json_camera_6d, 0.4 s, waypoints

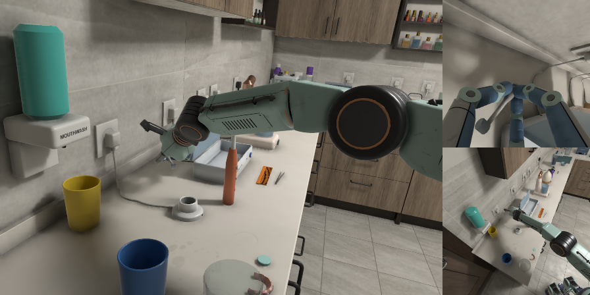R -148 19 904, -39 32 87, 67 -55 50, 6, tips 0 -15 146, 3 2 145, -12 8 146. Camera 1240, 7 -94 -33
{"arm": {"position": [-0.148, 0.019, 0.904], "rotation": [-0.631, -0.776, 0.001, 0.672, -0.545, 0.502], "gripper": 0.006, "thumb": [0.000, -0.015, 0.146], "index": [0.003, 0.002, 0.145], "middle": [-0.012, 0.008, 0.146]}}

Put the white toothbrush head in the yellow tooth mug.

{"arm": {"position": [-0.161, 0.006, 0.842], "rotation": [-0.513, -0.848, 0.135, 0.720, -0.340, 0.605], "gripper": 0.000, "thumb": [0.000, -0.012, 0.145], "index": [0.003, 0.002, 0.144], "middle": [-0.009, 0.005, 0.145]}}
